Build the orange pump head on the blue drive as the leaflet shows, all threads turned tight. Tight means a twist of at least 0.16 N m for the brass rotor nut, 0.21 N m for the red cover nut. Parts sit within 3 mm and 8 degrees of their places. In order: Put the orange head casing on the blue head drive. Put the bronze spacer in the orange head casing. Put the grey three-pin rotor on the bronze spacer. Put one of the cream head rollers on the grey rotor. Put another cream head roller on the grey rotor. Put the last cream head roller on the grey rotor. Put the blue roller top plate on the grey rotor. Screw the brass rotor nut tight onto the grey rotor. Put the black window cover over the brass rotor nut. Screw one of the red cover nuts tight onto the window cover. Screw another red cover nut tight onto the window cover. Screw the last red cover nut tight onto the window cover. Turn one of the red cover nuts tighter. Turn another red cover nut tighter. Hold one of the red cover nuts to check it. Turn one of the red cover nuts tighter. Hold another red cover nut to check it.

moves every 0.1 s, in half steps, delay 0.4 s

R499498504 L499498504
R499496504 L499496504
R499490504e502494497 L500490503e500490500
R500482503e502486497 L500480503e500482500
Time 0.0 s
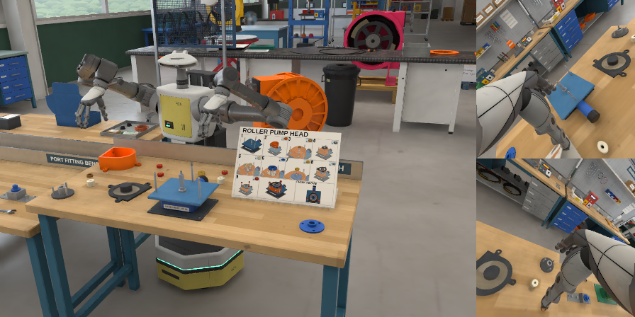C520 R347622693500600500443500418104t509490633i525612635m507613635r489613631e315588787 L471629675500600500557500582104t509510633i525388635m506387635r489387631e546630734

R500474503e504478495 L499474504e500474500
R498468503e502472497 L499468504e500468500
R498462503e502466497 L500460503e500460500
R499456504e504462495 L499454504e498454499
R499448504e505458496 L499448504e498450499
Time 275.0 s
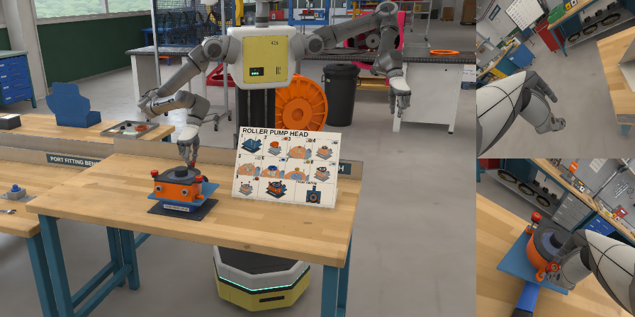C520 R451656657502600500446501416011t515532634i516569635m507548567r488547560e398615740 L665619694500600500482500598024t514477634i516421635m507453580r489456572e678526796

R500494500502574501500t502529489e521384381
R500494500503590500500t503530489e538408399
R500494500503600500500t503530488e540440425
R500494500503602500500t503530488e536458445
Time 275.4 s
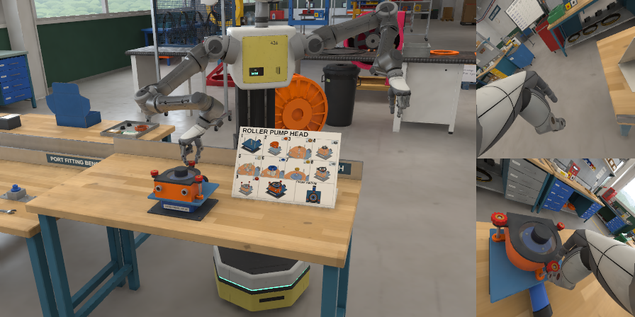C520 R451656657501600499408500461010t516533633i516570635m507548567r488547560e401604716 L665618694500600500482500598024t514477634i516421635m507453580r489456572e678526796

R499494502503600500500t502530488e529462457
R499494502501600498500t502527490i504470488e519458467
R500494500501590498500t501513496i501486496e509456477
R500494500500574500500t500501500i499501500e504460485
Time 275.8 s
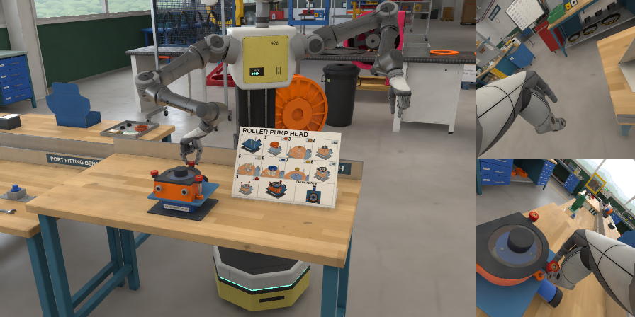C520 R451656657500600499404500527011t516532634i517570635m507548567r488547560e406585696 L666619694500600500482500598024t514477634i516421635m507453580r489456572e678526796

R497496500500566500500t500500499
R499496502501562498500t500500499i499500500e492500507
R498498503501544498500i499499500
Rt500499500i499501499
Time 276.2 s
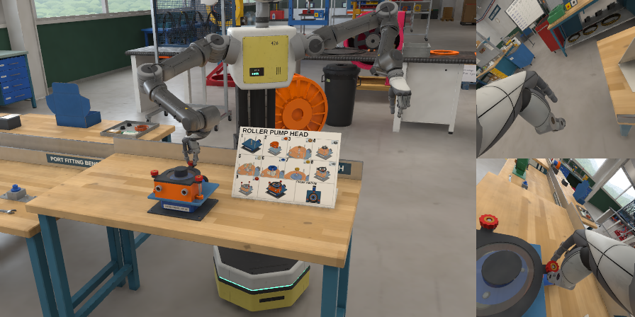C520 R451655657499600500442500582012t515531634i520571636m507548567r488547560e410576689 L665619694500600500482500598024t514477634i516421635m507453580r489456572e678525796

Rt499494500i499505499m500499502r500499502
Rt498490501i499509500m500499506r500498505
Ri499507500m500499509r500499506
Rt499496500i499503500m500499508r501499506
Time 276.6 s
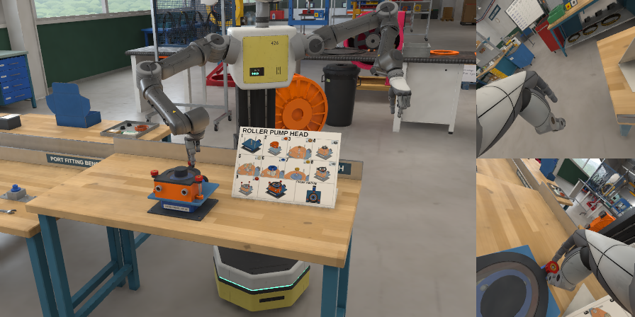C520 R451655657500600500476500597014t515530633i518572636m507548567r488547560e409574689 L665619694499600500482500598024t514477634i516421635m507453580r489456572e678525796

Rm500500506r501499505
Rr500498504
Rr500499503
R499500502m500500501
